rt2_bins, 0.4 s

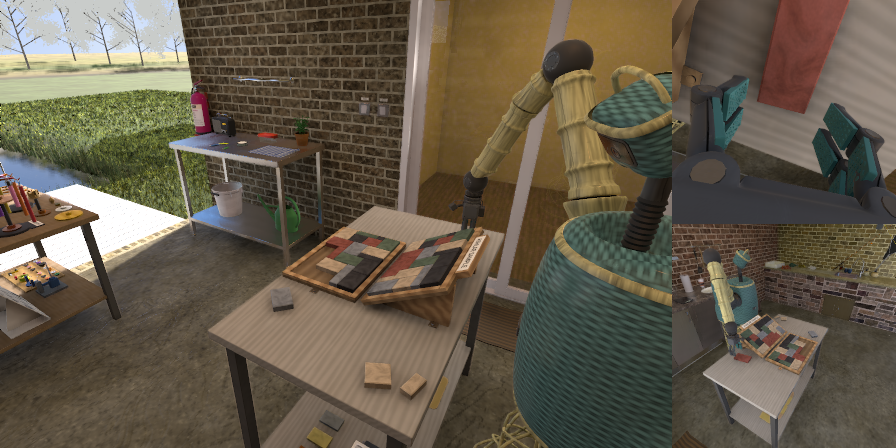R 463 -570 74, 0 0 -100, 19 -98 0, 79. Base. Camera 192 806 756, 49 -76 -43, -84 -54 -1

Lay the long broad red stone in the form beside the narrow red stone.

0 160 134 115 128 128 128 75 128 128 128
